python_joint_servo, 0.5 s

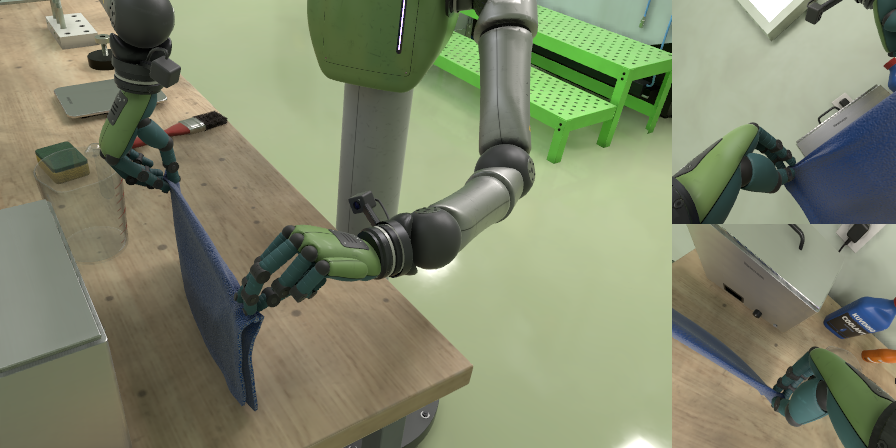R joints 97 27 -95 75 86 -90 88, 619 -124 1059, -34 29 -89, 68 -58 -45, 0, tips 16 32 124, 22 48 125, 5 46 125, -12 47 122, -28 49 109. L joints 46 15 -20 64 96 -30 -66, 786 102 1063, 65 -53 -55, -43 35 -83, 0, tips 16 -39 125, 25 -53 126, 5 -52 126, -10 -43 56, -22 -42 51. Camera 1219 337 1511, -77 -26 -58, -36 93 5
right.servo_j([1.690, 0.466, -1.650, 1.311, 1.500, -1.567, 1.543])
right.gripper.move(0.000)
right.move_thumb(0.016, 0.032, 0.124)
right.move_index(0.022, 0.048, 0.125)
right.move_middle(0.005, 0.046, 0.125)
right.move_ring(-0.012, 0.047, 0.122)
right.move_little(-0.028, 0.049, 0.109)
left.servo_j([0.797, 0.261, -0.356, 1.125, 1.669, -0.519, -1.147])
left.gripper.move(0.000)
left.move_thumb(0.016, -0.039, 0.125)
left.move_index(0.025, -0.053, 0.126)
left.move_middle(0.005, -0.052, 0.126)
left.move_ring(-0.010, -0.043, 0.056)
left.move_little(-0.022, -0.042, 0.051)

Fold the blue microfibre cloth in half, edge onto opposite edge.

right.servo_j([1.584, 0.458, -1.559, 1.220, 1.706, -1.609, 1.468])
right.move_thumb(0.016, 0.049, 0.119)
right.move_index(0.020, 0.038, 0.120)
right.move_middle(0.005, 0.042, 0.122)
left.servo_j([0.629, 0.203, -0.141, 1.195, 1.882, -0.613, -1.484])
left.move_thumb(0.017, -0.059, 0.117)
left.move_index(0.021, -0.042, 0.122)
left.move_middle(0.005, -0.043, 0.121)
left.move_little(-0.021, -0.042, 0.051)
